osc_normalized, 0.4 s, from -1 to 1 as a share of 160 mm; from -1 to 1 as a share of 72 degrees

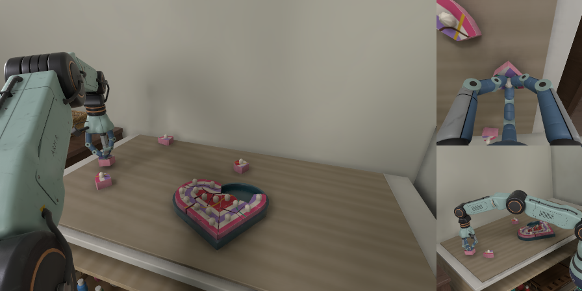R 528 -407 61, 2 -1 -100, 96 -27 2, 8, tips 0 -13 144, 10 6 143, -10 6 144. Base. Camera -280 -14 452, 55 -73 -40, -79 -61 2

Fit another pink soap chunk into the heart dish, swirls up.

[-0.589, -0.151, 0.012, 0.004, 0.001, -0.071, 1.00, 0.000, 0.000, 0.000, 0.000, 0.000, 0.000, 0.000, 0.000, 0.000, 0.000, 0.000, 0.000]
